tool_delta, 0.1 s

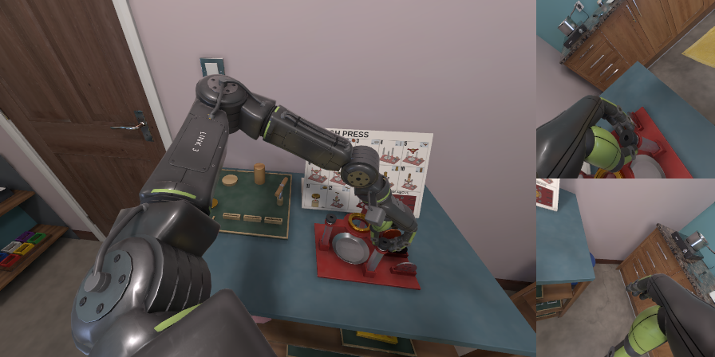R 496 323 -61, 0 100 0, 77 0 63, 96, tips 15 -12 123, 21 106 124, 4 106 125, -13 107 122, -28 104 102. L 276 421 289, 0 100 1, -98 0 22, 18, tips 15 -31 124, 24 -63 125, 6 -64 125, -10 -42 56, -22 -42 51. Base. Head 51 38. Camera 574, 0 62 79, 100 0 0

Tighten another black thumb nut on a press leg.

R501500500 L498500500500501530485t500484495i498508498m499507498r500501501l501500500 B500500500
